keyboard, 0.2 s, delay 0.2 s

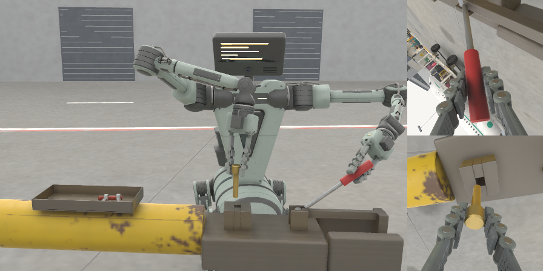R 97 324 1137, -13 97 -22, 88 0 -48, 26. L 440 329 1109, -65 46 -60, 61 79 -5, 23. Camera 1040, 0 19 98, 100 0 0

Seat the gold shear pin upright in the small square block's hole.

R> f2 w1 x26 L> x23
